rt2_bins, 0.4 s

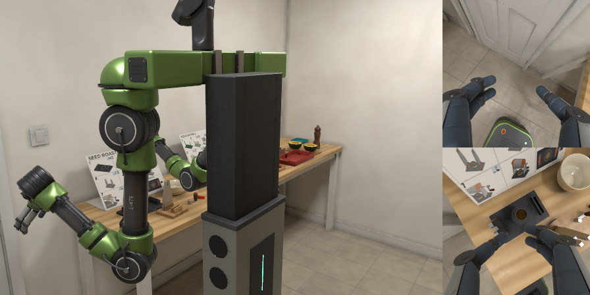R 710 -259 999, 28 -22 -94, -43 -90 8, 27, tips 0 -23 145, 12 22 147, -12 22 146. L 492 322 1051, 56 13 -82, 39 -91 13, 66, tips 0 42 145, 12 -41 147, -12 -41 146. Base. Camera -647 771 1560, 61 -76 -24, -78 -62 0

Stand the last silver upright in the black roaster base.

0 94 91 138 127 128 38 200 128 128 128 128 128 128 128 128 128 128 128 128 128 128 128 121 128 128 128 128 128 128 128 128 128 128 128 128
